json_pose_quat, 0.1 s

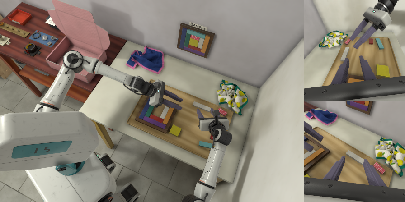R 700 -150 90, 48 59 -65, 77 -63 -1, 62. L 619 -36 118, 52 -66 -54, -79 -62 0, 36. Base. Camera 162 -316 1131, 32 34 -89, 74 -68 0
{"right": {"position": [0.700, -0.150, 0.090], "rotation": [0.182, -0.822, -0.387, -0.376], "gripper": 0.062}, "left": {"position": [0.619, -0.036, 0.118], "rotation": [0.207, 0.790, -0.384, 0.430], "gripper": 0.036}, "base": [0.000, 0.000, 0.000]}

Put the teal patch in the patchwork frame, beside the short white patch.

{"right": {"position": [0.728, -0.184, 0.087], "rotation": [0.147, -0.852, -0.320, -0.389]}, "left": {"position": [0.614, -0.087, 0.109], "rotation": [0.213, 0.786, -0.390, 0.429]}}
